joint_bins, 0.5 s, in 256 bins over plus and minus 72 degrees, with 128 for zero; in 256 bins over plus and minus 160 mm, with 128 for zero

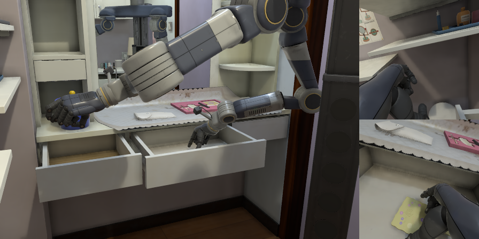R joints -28 -16 6 92 -38 -49 100, 409 -166 670, 31 26 -92, 65 -76 0, 67, tips 15 -9 124, 15 102 125, 6 43 74, -10 41 66, -21 39 60. L joints 58 65 -108 94 -4 -81 130, 582 351 887, 57 13 -81, -36 -85 -39, 30, tips 16 -16 107, 16 -77 108, 6 -44 74, -10 -40 66, -21 -39 60. Torso joints 572. Base. Camera -103 959 1143, 44 -86 -27, -89 -46 0

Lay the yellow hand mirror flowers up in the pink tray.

129 130 127 122 123 130 136 177 128 128 128 128 128 128 128 128 128 128 128 128 128 128 128 128 128 128 128 128 128 128 80 128 128 128 128 128 128 128 128 128 128 128 128 128 128 128 128 128 128 128
